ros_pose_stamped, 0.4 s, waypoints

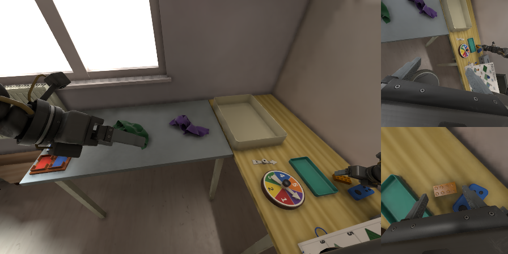R 353 -814 56, 39 -24 -89, -52 -85 0, 84. L 382 99 449, 30 -60 -74, -51 -76 41, 110. Base. Camera 132 -15 699, 73 -13 -67, -18 -98 0
right_pose: {position: {x: 0.3526, y: -0.8145, z: 0.0558}, orientation: {x: 0.936, y: -0.264, z: 0.226, w: 0.062}}
right_gripper: {position: 0.0841}
left_pose: {position: {x: 0.3822, y: 0.0985, z: 0.4492}, orientation: {x: 0.909, y: -0.212, z: 0.230, w: 0.277}}
left_gripper: {position: 0.1100}
base: {forward: 0.0000, left: 0.0000, turn_left: 0.000}

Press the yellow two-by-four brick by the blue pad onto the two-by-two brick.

right_pose: {position: {x: 0.3587, y: -0.8187, z: 0.0394}, orientation: {x: 0.936, y: -0.264, z: 0.226, w: 0.062}}
left_pose: {position: {x: 0.3824, y: 0.0988, z: 0.4491}, orientation: {x: 0.909, y: -0.212, z: 0.230, w: 0.277}}
base: {forward: 0.0003, left: 0.0000, turn_left: 0.000}
